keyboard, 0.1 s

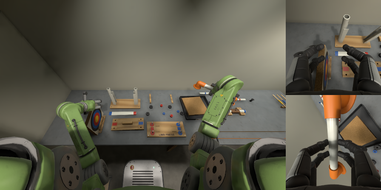R 515 512 448, 43 74 52, -47 68 -57, 18, tips 18 -17 146, 18 17 145, -18 17 145, -18 -17 146. L -340 587 389, 1 74 67, 100 -1 0, 48, tips 18 32 147, 18 -32 147, -18 -32 146, -18 32 146. Base. Head 0 52. Camera 845, 0 78 62, 100 0 0

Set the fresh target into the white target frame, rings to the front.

R> x15 B 0 14 0.0
